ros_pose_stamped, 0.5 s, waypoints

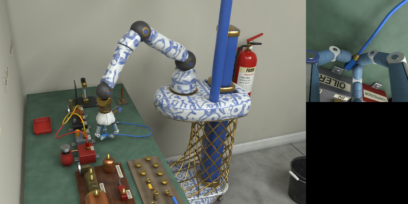R 511 228 843, -1 0 -100, -11 99 0, 12, tips 0 -19 132, 7 5 131, -12 8 130. Base. Camera 600 1526 1750, -21 -85 -48, -97 22 2
pose: {position: {x: 0.5113, y: 0.2283, z: 0.8425}, orientation: {x: 0.055, y: -0.998, z: 0.002, w: 0.004}}
gripper: {position: 0.0121}
thumb: {thumb_x: 0.0000, thumb_y: -0.0191, thumb_z: 0.1321}
index: {index_x: 0.0069, index_y: 0.0051, index_z: 0.1314}
middle: {middle_x: -0.0122, middle_y: 0.0077, middle_z: 0.1300}
base: {forward: 0.0000, left: 0.0000, turn_left: 0.000}

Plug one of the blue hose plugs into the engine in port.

pose: {position: {x: 0.5125, y: 0.2276, z: 0.8470}, orientation: {x: 0.047, y: -0.999, z: -0.002, w: 0.000}}
gripper: {position: 0.0000}
thumb: {thumb_x: 0.0000, thumb_y: -0.0142, thumb_z: 0.1301}
index: {index_x: 0.0043, index_y: 0.0003, index_z: 0.1295}
middle: {middle_x: -0.0103, middle_y: 0.0060, middle_z: 0.1294}
